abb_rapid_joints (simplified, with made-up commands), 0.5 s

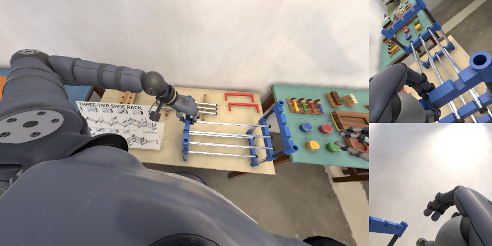R joints 2 61 -6 73 163 -77 -103, 476 -394 394, 40 77 -50, 23 44 87, 36, tips 15 21 124, 24 72 126, 6 72 125, -10 40 66, -21 40 60. L joints 63 66 -88 134 69 -43 -1, 353 128 318, 0 -4 -100, -34 94 -3, 12, tips 14 -34 124, 23 -61 125, 6 -61 125, -10 -43 56, -22 -41 51. Torso joints 830. Base. Head 25 63. Camera 106 26 821, 41 19 -89, 42 -91 0
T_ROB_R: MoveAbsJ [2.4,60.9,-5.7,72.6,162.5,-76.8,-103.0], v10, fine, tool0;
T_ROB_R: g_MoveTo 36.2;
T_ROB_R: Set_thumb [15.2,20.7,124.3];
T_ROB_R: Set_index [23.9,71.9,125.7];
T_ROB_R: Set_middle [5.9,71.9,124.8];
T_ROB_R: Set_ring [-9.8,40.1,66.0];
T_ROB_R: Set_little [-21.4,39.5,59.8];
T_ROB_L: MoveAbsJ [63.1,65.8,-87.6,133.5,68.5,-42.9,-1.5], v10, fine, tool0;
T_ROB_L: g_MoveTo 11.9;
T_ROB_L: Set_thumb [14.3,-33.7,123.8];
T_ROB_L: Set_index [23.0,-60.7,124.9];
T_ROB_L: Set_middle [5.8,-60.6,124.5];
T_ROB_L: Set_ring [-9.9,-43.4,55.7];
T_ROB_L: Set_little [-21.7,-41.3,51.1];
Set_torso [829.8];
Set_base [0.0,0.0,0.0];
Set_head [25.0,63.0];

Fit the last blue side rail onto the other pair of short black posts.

T_ROB_R: MoveAbsJ [3.0,61.0,-6.2,72.6,162.2,-77.0,-102.4], v10, fine, tool0;
T_ROB_R: g_MoveTo 20.2;
T_ROB_R: Set_thumb [15.3,29.2,124.3];
T_ROB_R: Set_index [24.0,62.5,125.0];
T_ROB_R: Set_middle [5.9,64.4,124.8];
T_ROB_R: Set_ring [-9.8,40.1,65.9];
T_ROB_R: Set_little [-20.8,39.6,59.0];
T_ROB_L: MoveAbsJ [63.4,65.6,-87.4,133.8,68.8,-43.8,-0.9], v10, fine, tool0;
T_ROB_L: g_MoveTo 19.1;
T_ROB_L: Set_thumb [14.5,-29.6,123.9];
T_ROB_L: Set_index [22.7,-65.0,125.1];
T_ROB_L: Set_middle [6.0,-64.8,124.8];
T_ROB_L: Set_ring [-10.1,-43.7,55.5];
T_ROB_L: Set_little [-21.1,-40.9,51.5];
